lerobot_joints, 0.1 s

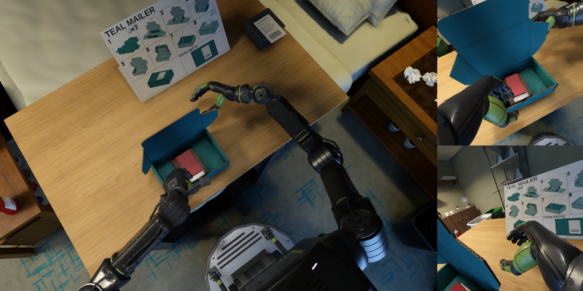R joints 41 28 -23 72 88 -48 8, 640 -141 120, 7 85 -52, 98 5 21, 47, tips 15 16 124, 21 77 126, 4 77 125, -12 78 121, -27 81 109. L joints 71 38 -74 121 55 -79 85, 430 34 117, -17 -33 -93, -99 5 16, 30, tips 15 -24 124, 21 -69 125, 4 -69 126, -13 -70 121, -27 -72 109. Torso joints 359. Base. Camera 225 81 1125, 25 -18 -95, -58 -81 1
{"right_j1.pos": 41.1, "right_j2.pos": 28.1, "right_j3.pos": -23.2, "right_j4.pos": 72.0, "right_j5.pos": 87.9, "right_j6.pos": -47.5, "right_j7.pos": 7.5, "right_grip.pos": 48, "right_thumb_x.pos": 14.9, "right_thumb_y.pos": 15.8, "right_thumb_z.pos": 124.4, "right_index_x.pos": 21.0, "right_index_y.pos": 77.4, "right_index_z.pos": 125.8, "right_middle_x.pos": 4.5, "right_middle_y.pos": 77.3, "right_middle_z.pos": 125.4, "right_ring_x.pos": -12.3, "right_ring_y.pos": 78.4, "right_ring_z.pos": 121.4, "right_little_x.pos": -27.4, "right_little_y.pos": 80.6, "right_little_z.pos": 108.8, "left_j1.pos": 71.0, "left_j2.pos": 37.7, "left_j3.pos": -73.7, "left_j4.pos": 121.3, "left_j5.pos": 54.9, "left_j6.pos": -78.8, "left_j7.pos": 85.1, "left_grip.pos": 31, "left_thumb_x.pos": 14.9, "left_thumb_y.pos": -24.3, "left_thumb_z.pos": 124.1, "left_index_x.pos": 21.0, "left_index_y.pos": -69.1, "left_index_z.pos": 125.3, "left_middle_x.pos": 4.1, "left_middle_y.pos": -69.5, "left_middle_z.pos": 125.6, "left_ring_x.pos": -12.7, "left_ring_y.pos": -70.1, "left_ring_z.pos": 121.4, "left_little_x.pos": -27.3, "left_little_y.pos": -72.1, "left_little_z.pos": 109.1, "t1.pos": 359.2, "forward.pos": 0.0, "left.pos": 0.0, "turn_left.pos": 0.0}

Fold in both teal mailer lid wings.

{"right_j1.pos": 40.7, "right_j2.pos": 28.4, "right_j3.pos": -23.3, "right_j4.pos": 73.0, "right_j5.pos": 86.8, "right_j6.pos": -46.4, "right_j7.pos": 8.6, "right_grip.pos": 49, "right_thumb_x.pos": 15.4, "right_thumb_y.pos": 16.3, "right_thumb_z.pos": 124.4, "right_index_x.pos": 21.8, "right_index_y.pos": 77.9, "right_index_z.pos": 125.8, "right_middle_x.pos": 4.5, "right_middle_y.pos": 77.4, "right_middle_z.pos": 125.4, "right_ring_x.pos": -12.3, "right_ring_y.pos": 78.8, "right_ring_z.pos": 121.5, "right_little_x.pos": -27.4, "right_little_y.pos": 80.7, "right_little_z.pos": 108.8, "left_j1.pos": 70.0, "left_j2.pos": 37.3, "left_j3.pos": -74.3, "left_j4.pos": 120.5, "left_j5.pos": 53.6, "left_j6.pos": -78.0, "left_j7.pos": 85.0, "left_grip.pos": 31, "left_thumb_x.pos": 14.8, "left_thumb_y.pos": -24.3, "left_thumb_z.pos": 123.8, "left_index_x.pos": 20.9, "left_index_y.pos": -69.9, "left_index_z.pos": 124.9, "left_middle_x.pos": 4.1, "left_middle_y.pos": -70.0, "left_middle_z.pos": 126.0, "left_ring_x.pos": -12.7, "left_ring_y.pos": -70.1, "left_ring_z.pos": 121.4, "left_little_x.pos": -27.3, "left_little_y.pos": -71.9, "left_little_z.pos": 109.1, "t1.pos": 359.2, "forward.pos": 0.0, "left.pos": 0.0, "turn_left.pos": 0.0}
